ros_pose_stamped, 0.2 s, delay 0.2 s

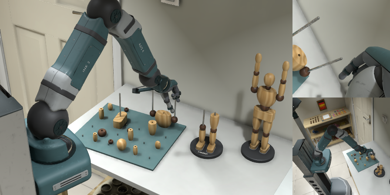R 628 116 175, 26 -20 -94, 85 51 12, 32, tips 15 14 124, 15 79 126, 7 43 74. Camera -395 -1052 1194, 51 67 -54, 80 -60 0
pose: {position: {x: 0.6282, y: 0.1157, z: 0.1752}, orientation: {x: 0.493, y: 0.854, z: -0.023, w: 0.166}}
gripper: {position: 0.0321}
thumb: {thumb_x: 0.0148, thumb_y: 0.0142, thumb_z: 0.1244}
index: {index_x: 0.0149, index_y: 0.0790, index_z: 0.1255}
middle: {middle_x: 0.0065, middle_y: 0.0435, middle_z: 0.0739}

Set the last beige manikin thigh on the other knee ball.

pose: {position: {x: 0.6036, y: 0.1555, z: 0.1345}, orientation: {x: 0.364, y: 0.897, z: -0.053, w: 0.243}}
gripper: {position: 0.0320}
thumb: {thumb_x: 0.0149, thumb_y: 0.0142, thumb_z: 0.1244}
index: {index_x: 0.0149, index_y: 0.0792, index_z: 0.1255}
middle: {middle_x: 0.0065, middle_y: 0.0436, middle_z: 0.0735}
